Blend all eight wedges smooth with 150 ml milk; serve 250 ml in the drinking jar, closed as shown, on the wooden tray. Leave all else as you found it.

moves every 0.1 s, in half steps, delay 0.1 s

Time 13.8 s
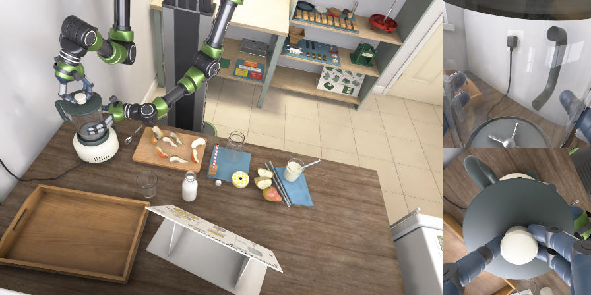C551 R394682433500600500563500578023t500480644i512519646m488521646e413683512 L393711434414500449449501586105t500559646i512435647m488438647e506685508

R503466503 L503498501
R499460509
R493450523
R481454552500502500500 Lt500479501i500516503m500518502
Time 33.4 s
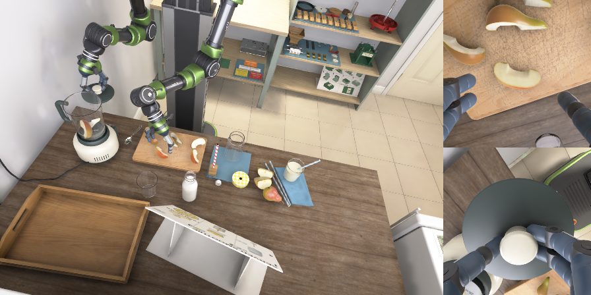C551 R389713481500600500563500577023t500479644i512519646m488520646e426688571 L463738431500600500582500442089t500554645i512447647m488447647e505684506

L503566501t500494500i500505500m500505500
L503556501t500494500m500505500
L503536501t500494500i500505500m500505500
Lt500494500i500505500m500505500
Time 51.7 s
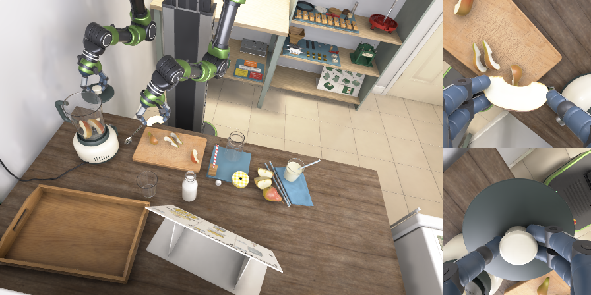C551 R389713481500600500563500577023t500479644i512518646m488520645e426688571 L452703437499600504412501452059t500540645i512463646m488464647e509685505

L345396490500512500500
L346398492498512501500
L342404493498510501500
L339414496496510499500
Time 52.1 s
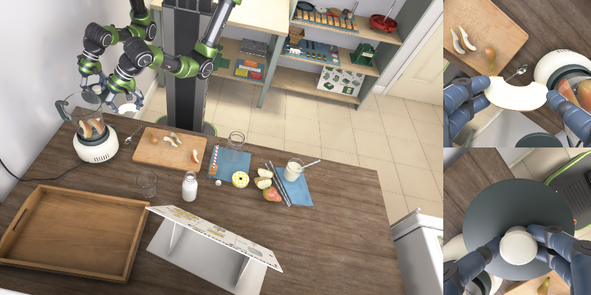C551 R389713481500600500563500577023t500479644i512518646m488520645e426688571 L431689435500600504410502457059t500540645i512463646m488464647e496678495

L336432499494510500500
L339458503494510500500
L373504504494508502500
L415546503t500490499i500507499m500511498
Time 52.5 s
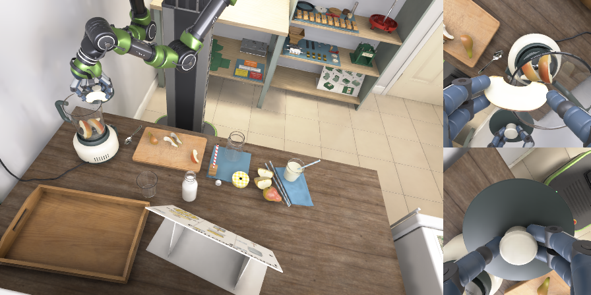C551 R388713481500600500563500577023t500479644i512518646m488520645e426687571 L402677434501600502407502463059t500540645i512463646m488464647e475661488

L456570502t500497500i500502500m500504500
L484568501t500501500i500499500m500499500
L498548501t500502500i500498500m500498500
Lt500503500i500496500m500497500
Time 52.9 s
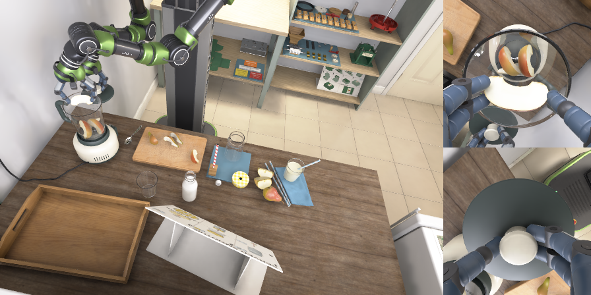C551 R388713481500600500563500577023t500479644i512518646m488520645e426687571 L394685434501600501407501464061t500541645i512463646m488462647e473661489

L503510501t500504500i500495500m500496500
L503500503498500501500t500506500i500492500m500492500
L503480503
L509458501t500494500i500505500m500505499
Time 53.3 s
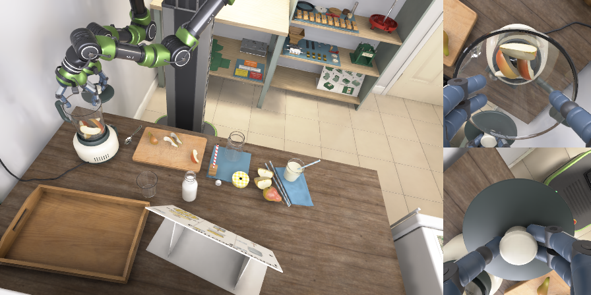C551 R388713481500600500563500577023t500479644i512518646m488520645e426687571 L394689434500600500407500464073t500546645i512456646m488456647e474662490

L533442491498494501500t500487500i500512500m500512499
L565442481499490503500t500487500i500512500m500512500
L606468471499482503500t500498500i500502500m500501500
L637504468499478503500t500494500i500505500m500505500
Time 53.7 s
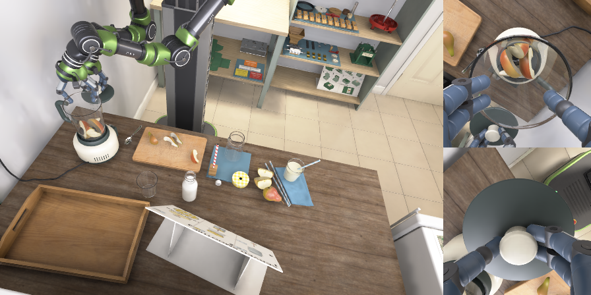C551 R388713481500600500563500577023t500479644i512518646m488520645e426687571 L399681432499600499408499461052t500535645i512465646m488466646e477664489

L650546476498478501500t500499500i500501500m500501500
L650578489498480501500t500494500i500505500m500505500
L634606511499486498500t500499500i500502500m500502500
L619622530t500496500i500503500m500503500
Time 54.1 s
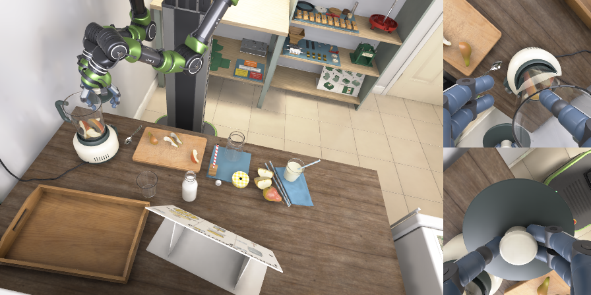C551 R389713481500600500563500577023t500479644i512518646m488520645e426688571 L418686428498600498412498452048t500533645i512467647m488468646e488672491

L602634547501498497500t500501500i500501500m500501500
L591642559
L584644563504504499500m500499500
L579642567
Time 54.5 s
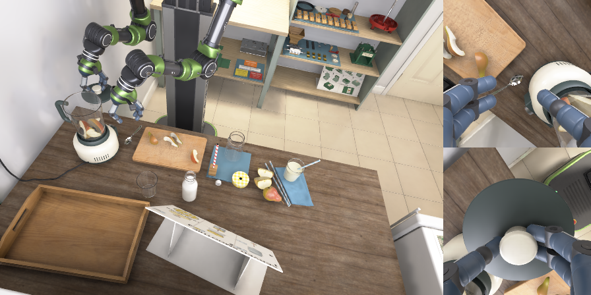C551 R388713481500600500563500577023t500479644i512518646m488520645e426688571 L437709435499600499414499449045t500532645i512469647m488470646e507685507

L569628564502504499500
L559610558500504500500
L545586546
L533562536
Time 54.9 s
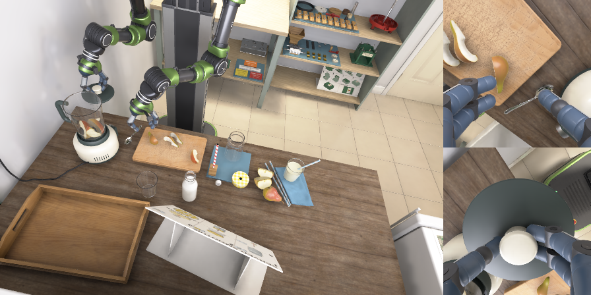C551 R389713481500600500563500577023t500479644i512518646m488520645e426688571 L446726443499600500413499451046t500532645i512469647m488469646e516689517

L520538523
hold
hold
hold
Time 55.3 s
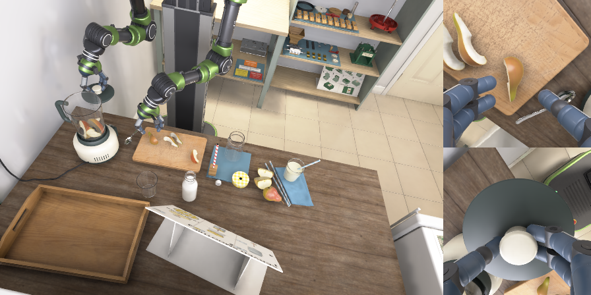C551 R389713481500600500563500577023t500479644i512518646m488520645e426688571 L450735448499600500412499452046t500532645i512469647m488469646e520690523

hold
L503518501
L504540501t500496500i500504500m500504500
L504560501i500505500
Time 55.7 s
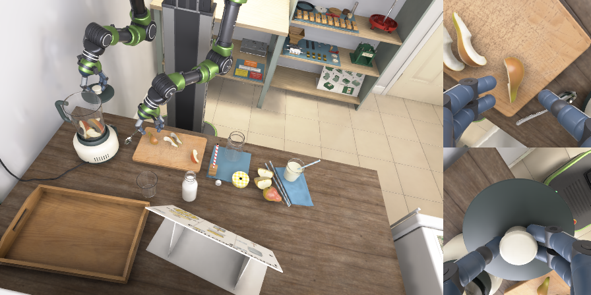C551 R389713481500600500563500577023t500479644i512518646m488520645e426688571 L450736448499600500412499452046t500532645i512469647m488469646e520690523

L504568501t500496500i500505500m500505500
L503566501t500496500i500505500m500505500
L503556501t500496500i500505500m500504500
L501538502500500500500t500496500i500505500m500504500
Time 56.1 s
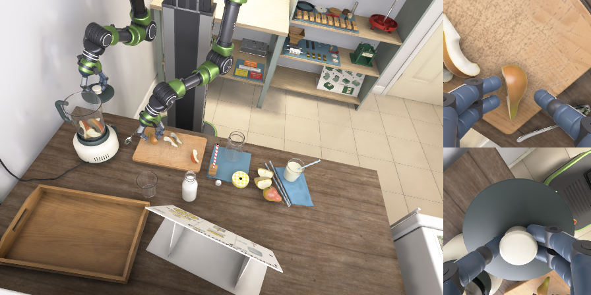C551 R389713481500600500563500577023t500479644i512518646m488520645e426688571 L451747448500600500412500452033t500526645i512476647m488475646e521690523

Lt500496500i500505500m500504500
L501506502t500496500i500505500m500504500
Lt500496500i500505500m500504500
Lt500501500i500499500m500504500
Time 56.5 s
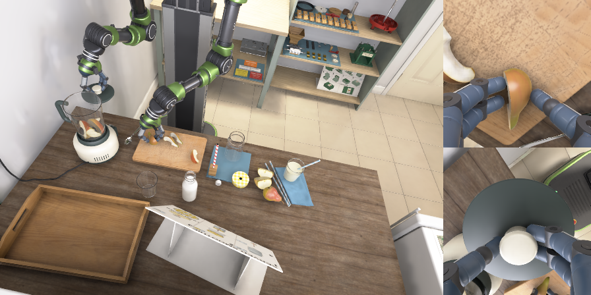C551 R389713481500600500563500577023t500479644i512518646m488520645e426688571 L451750448500600500412500452025t500522645i512480647m488480646e521690523

Li500499500m500504500
Lm500504500
Lm500504500
Lm500501500
Lt500495499i500505499m500502499
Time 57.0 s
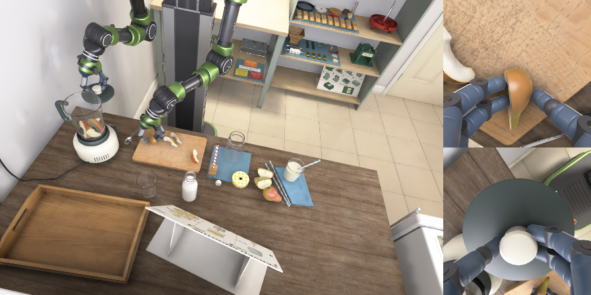C551 R389713481500600500563500577023t500479644i512518646m488520645e426688571 L451750448500600500412500452025t500524645i512479647m488484647e521690523

Lt500491498i500508498m500505498
Lt500494499i500505499m500503499
Lt500494498i500505498m500504498
Lt500493498i500506498m500506498
hold
Lt500492497i500507498m500507498
Lt500491497i500508498
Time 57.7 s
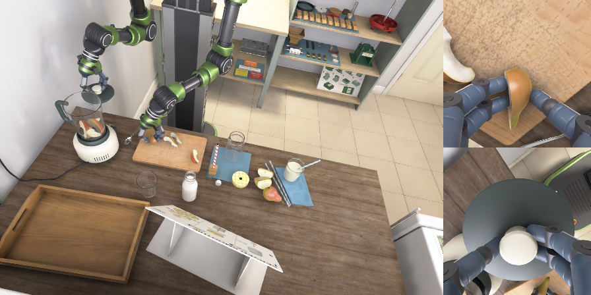C551 R389713481500600500563500577023t500479644i512518646m488520645e426688571 L451750448500600500412500452021t500522645i512481646m488485646e521690523

Lm500507498
hold
L501496502i500508497
L501478502t500491497m500508497
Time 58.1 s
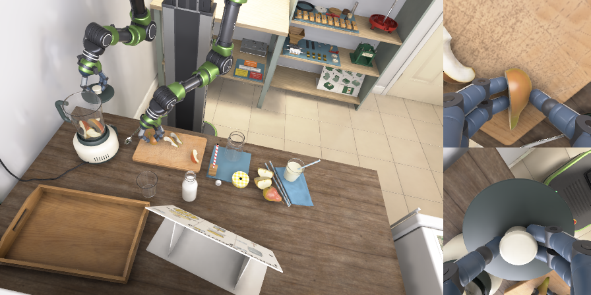C551 R389713481500600500563500577023t500479644i512518646m488520645e426688571 L451750448500600500412500452021t500521645i512482647m488485646e521690523

L500454500i500509497
L491416497500502500500t500490497
L478386490499502503500m500508497
L459358484497504503500
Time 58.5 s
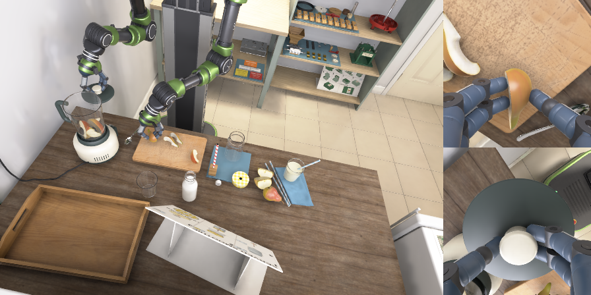C551 R389713481500600500563500577023t500479644i512518646m488520645e426688571 L449740447499600500412499452020t500521645i512482646m488485646e520690522

L442344477497504505500t500489497i500509497m500509497
L430338473496506506500i500510497
L420336469496506508500
L414338469494506508500t500489496
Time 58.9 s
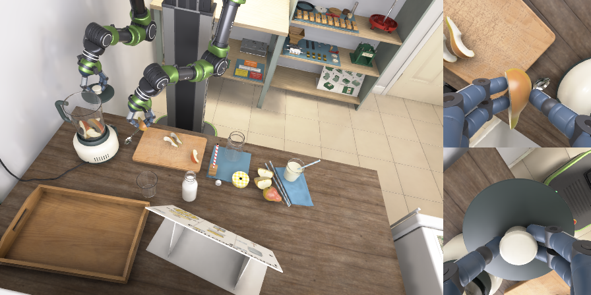C551 R389713481500600500563500577023t500479644i512518646m488520645e426688571 L441719443497600498411496454020t500521645i512482646m488485646e515689516

L408340469492506509500
L400346470492506509500
L389354471493506511500
L375370472491508511500
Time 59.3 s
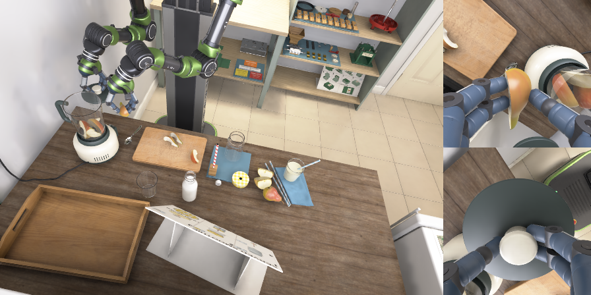C551 R389713481500600500563500577023t500479644i512518646m488520645e426688571 L424692437492599494410490458020t500521645i512482647m488485646e498681502

L361390474491510511500
L356430478489510512500
L361472480489510512500
L397526488
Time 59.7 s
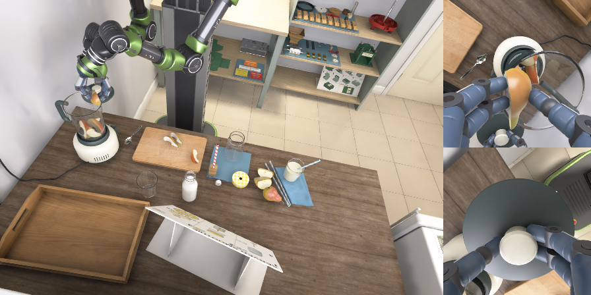C551 R388713481500600500563500577023t500479644i512518646m488520645e426688571 L402679433486598490409483463020t500520645i512482647m488485646e483671494

L439564493t500491497i500508497m500508497
L477580499t500497499i500503499m500503499
L496576501t500501500i500499500m500499500
L503552501t500502500i500498500m500498500
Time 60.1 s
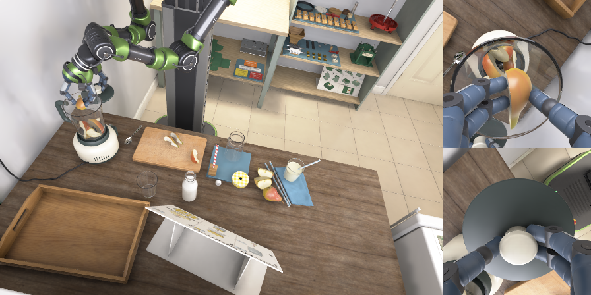C551 R388713481500600500563500577023t500479644i512518646m488520645e426688571 L394689432484598488408480465022t500522645i512481647m488485646e482670495

L503530503t500503500i500497500m500497500
Lt500504500i500496500m500496500
L501502502t500508500i500491500m500488500
L503480501t500506500i500492500m500489500
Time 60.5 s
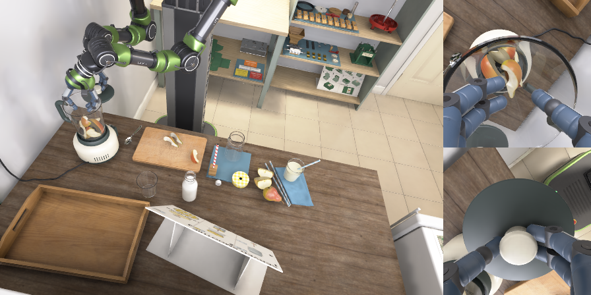C551 R388713481500600500563500577023t500479644i512518646m488520645e426688571 L394693432483598488408480465032t500527645i512476647m488479646e483671496

L505454503t500497501i500502500m500499500
L518424505500498500500t500496501
L541410510502496499500t500496500
L583436517504492499500t500498500m500501500
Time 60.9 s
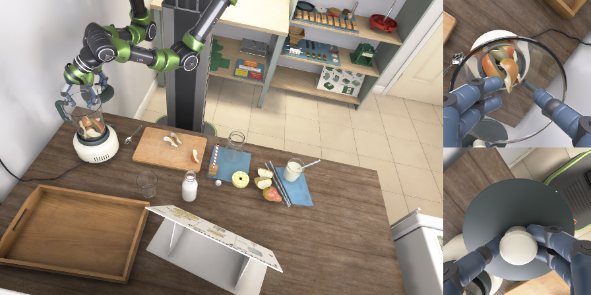C551 R388713481500600500563500577023t500479644i512518646m488520645e426688571 L396684432483598488409480465031t500526646i512477647m488477646e482670494

Rt500532484i500476490m500473488 L624480526508486498500t500493498i500505499m500504499
L652530534510484497500t500498500i500502500m500501500
L662566539511482494500i500499500
L659590542511482494500i500498500
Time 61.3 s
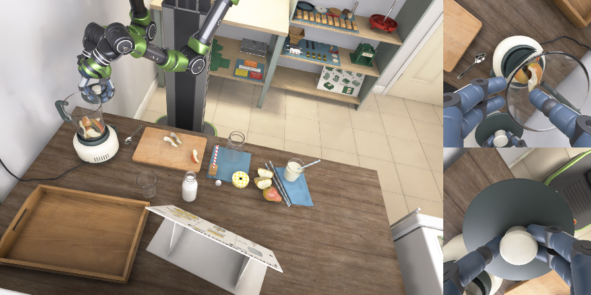C551 R389713481500600500563500577023t500479644i512518646m488520645e426688571 L416684437485598490411482457026t500522645i512480647m488479646e493678499

L654606544510482492500
L648614546510482492500
L643618545510482491500
L641618546510482491500
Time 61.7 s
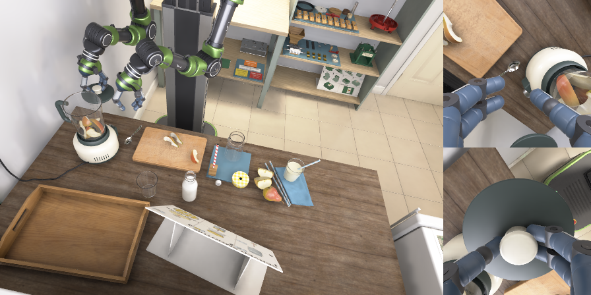C551 R389713481500600500563500577023t500479644i512518646m488520645e426688571 L439701443489599494416487448027t500523645i512478646m488479646e511687513

L640620547507482489500
L640618549507482489500
L636618550507480489500
L627606547505482490500
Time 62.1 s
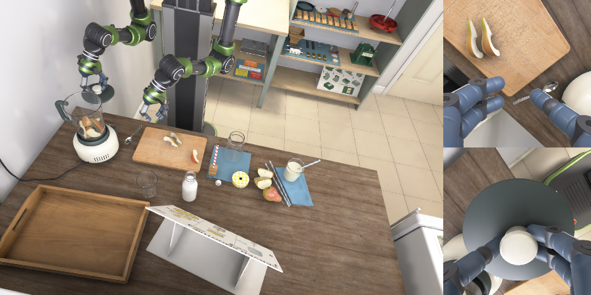C551 R389713481500600500563500577023t500479644i512518646m488520645e426688571 L458717450494600497420493441027t500523645i512478646m488479646e523690525

L611594543505482490500
L590574536503486491500
L566554529502490493500
L542534518501494496500
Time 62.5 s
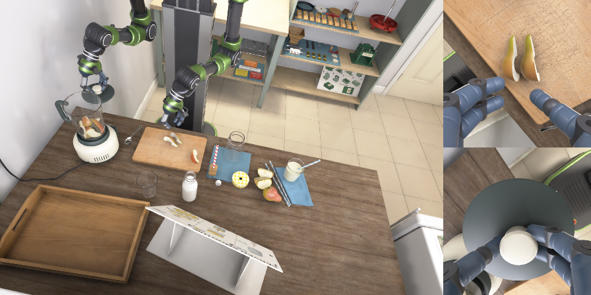C551 R389713481500600500563500577023t500479644i512518646m488520645e426688571 L476733456499600500426499433027t500523645i512478646m488479646e533690541

hold
hold
hold
hold
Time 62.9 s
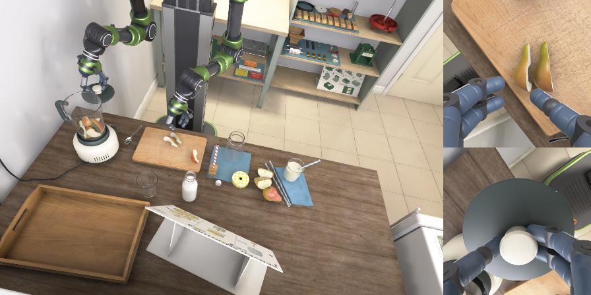C551 R389713481500600500563500577023t500479644i512518646m488520645e426688571 L479735457500600500427500432027t500523645i512478646m488479646e534689544

L503518501
L503540501
L504560501
L504568501t500496500i500504500m500503500
L503566501t500495500i500505500m500504500
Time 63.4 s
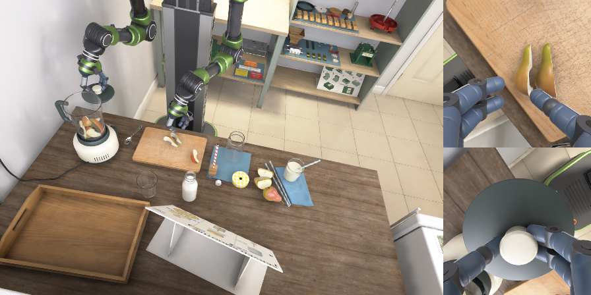C551 R389713481500600500563500577023t500479644i512518646m488520645e426688571 L479741457500600500427500432027t500523645i512478646m488479646e535689544

L503556501t500495500m500504500
L501538502t500501500i500505500m500504500
Lt500502500i500505500m500504500
Li500505500m500501500
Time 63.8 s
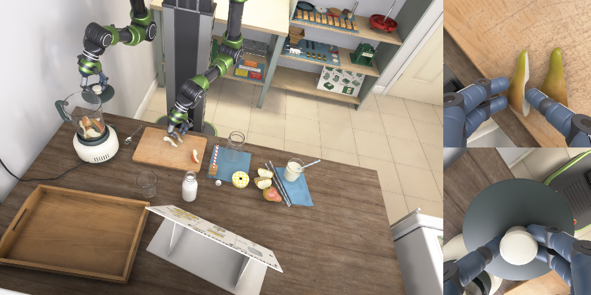C551 R389713481500600500563500577023t500479644i512518646m488520645e426688571 L479749457500600500427500432019t500519645i512484647m488483646e535689544

Li500505500m500499500
Li500505500
Lt500498499i500501499m500502499
Lt500492498i500504498m500506499
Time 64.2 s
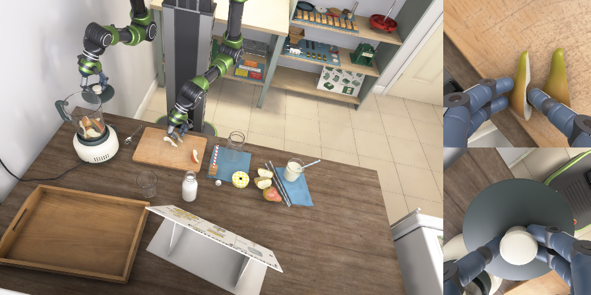C551 R389713481500600500563500577023t500479644i512518646m488520645e426688571 L479750457500600500427500432018t500521645i512488647m488483646e535689544

Lt500488495i500508496m500509497
Lt500487495i500509496m500509497
Lm500509497
Lt500490497i500509497
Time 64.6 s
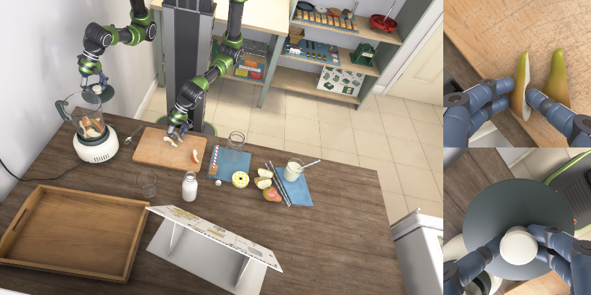C551 R389713481500600500563500577023t500479644i512518646m488520645e426688571 L479750457500600500427500432014t500518644i512488646m488485646e535689544

Lm500510497
hold
hold
L501478502
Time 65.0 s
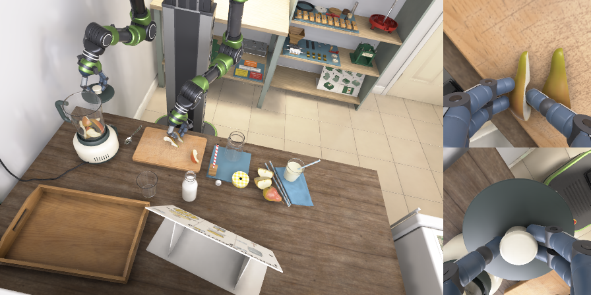C551 R389713481500600500563500577023t500479644i512518646m488520645e426688571 L479750457500600500427500432014t500518645i512489646m488485646e535689544

L498454501
L486424496498502501500
L468402492499506503500
L440384484497510505500
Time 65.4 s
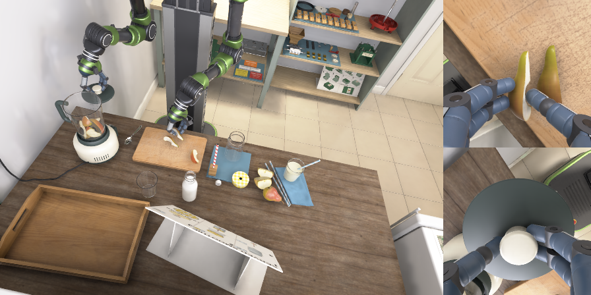C551 R389713481500600500563500577023t500479644i512518646m488520645e426688571 L477741457499600499426499433014t500518645i512489646m488485646e534689543

L417376477498514507500
L398374472498518507500
L387376470498520507500
L380380468496520508500
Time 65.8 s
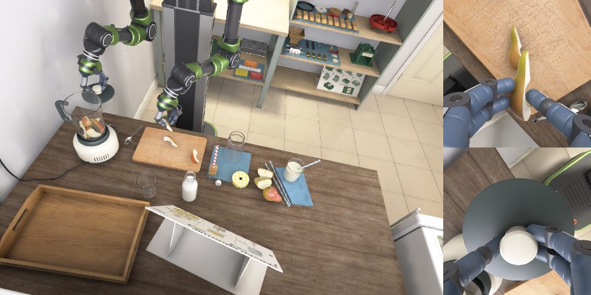C551 R389713481500600500563500577023t500479644i512518646m488520645e426688571 L465724453496600498422496438014t500518645i512489646m488485646e530690535

L376382469496520508500
L374384468494520508500
L372386468494518506500
L370388469494518506500
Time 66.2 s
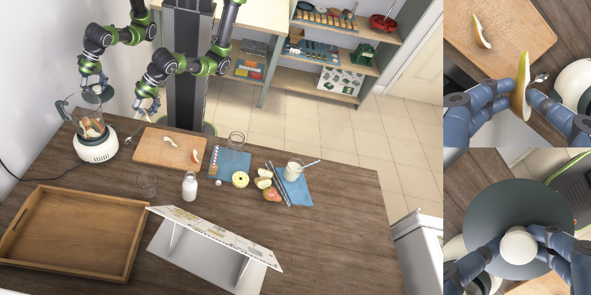C551 R389713481500600500563500577023t500479644i512518646m488520645e426688571 L446706448493600496416492447014t500518645i512489646m488485646e518689520

L368392470494518506500
L366394470494516506500
L364400469492516507500
L359406468490514508500
